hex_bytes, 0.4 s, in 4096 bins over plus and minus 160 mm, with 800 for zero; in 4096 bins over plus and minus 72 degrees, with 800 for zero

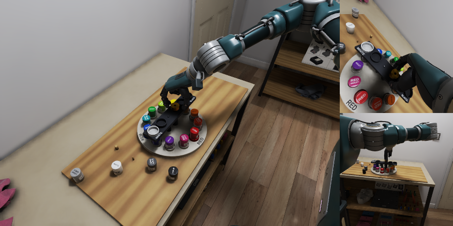R 16 482 526, 1 100 0, -95 1 32, 42, tips 15 18 125, 24 75 126, 6 76 125, -10 40 66, -21 39 59. Base. Camera 609, -1 71 71, 100 1 0

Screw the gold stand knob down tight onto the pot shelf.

8008008008017FD4CD8F4800800800800800800800800800800800800800800800800800800
